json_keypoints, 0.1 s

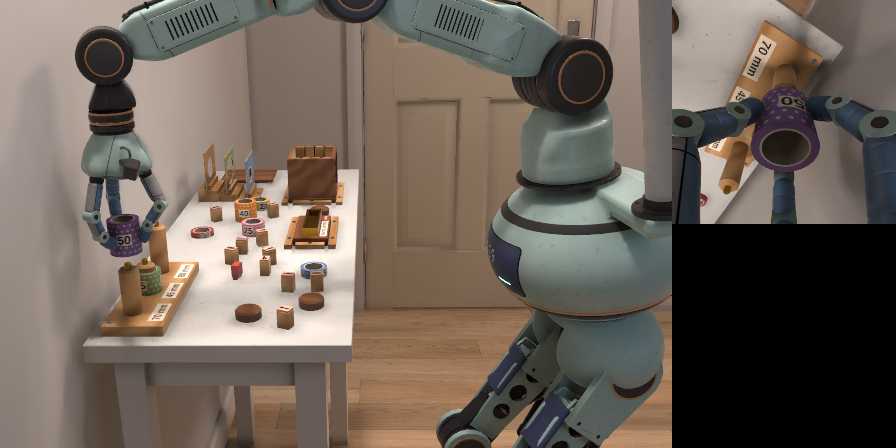R 652 93 142, 0 0 -100, 99 -17 0, 37, tips 0 -26 146, 24 13 146, -23 13 146. Camera 489 1165 501, -12 -94 -32, -99 14 -2
{"arm": {"points": [651.8, 93.3, 261.9, 623.7, 97.9, 141.9, 680.1, 88.1, 142.0], "thumb": [0.0, -25.9, 145.7], "index": [23.6, 13.4, 146.4], "middle": [-23.4, 13.4, 146.2]}}

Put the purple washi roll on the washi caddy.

{"arm": {"points": [652.1, 93.2, 240.8, 631.3, 96.6, 120.7, 673.5, 89.3, 120.9], "thumb": [0.0, -9.9, 138.7], "index": [1.0, 0.9, 134.9], "middle": [-0.9, 1.4, 134.7]}}
